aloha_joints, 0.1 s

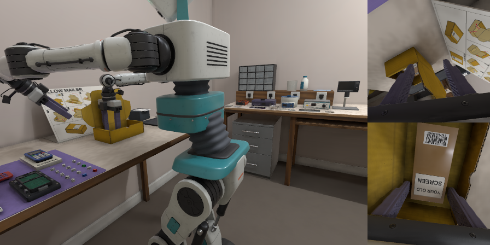R joints 81 -1 -90 67 -101 86 -22, 500 52 39, 5 0 -100, -100 -1 -5, 83. L joints 87 37 -90 44 -45 83 -107, 610 209 156, 0 -71 -71, 94 -24 24, 64. Torso joints 342. Base. Camera -343 623 300, 55 -80 -23, -83 -56 -4
[1.523, 0.639, -1.572, 0.769, -0.792, 1.444, -1.865, 0.50, 1.411, -0.013, -1.566, 1.168, -1.771, 1.496, -0.389, 0.65, 0.342, 0.000, 0.000, 0.000]

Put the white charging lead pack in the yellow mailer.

[1.523, 0.638, -1.572, 0.768, -0.792, 1.444, -1.865, 0.50, 1.482, 0.006, -1.521, 1.206, -1.722, 1.564, -0.380, 0.65, 0.342, 0.000, 0.000, 0.000]
